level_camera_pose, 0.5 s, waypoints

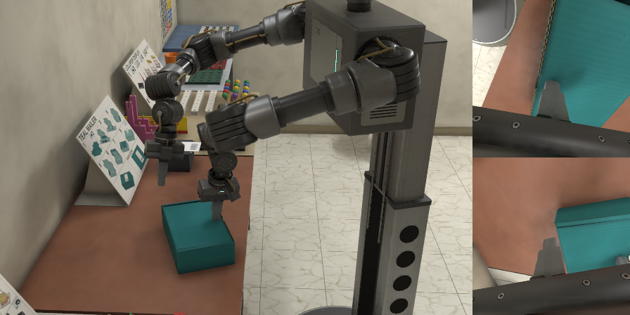R -236 854 1522, -13 95 -27, 95 20 25, 0. L -72 920 1432, -12 99 11, -95 -8 -29, 0. Camera 1006, -1 45 89, 100 1 0
R441713631487595473595520525000 L482730608488599511405492471000

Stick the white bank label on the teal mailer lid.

R447712667460590481590543513015 L478720606491599511400491499015
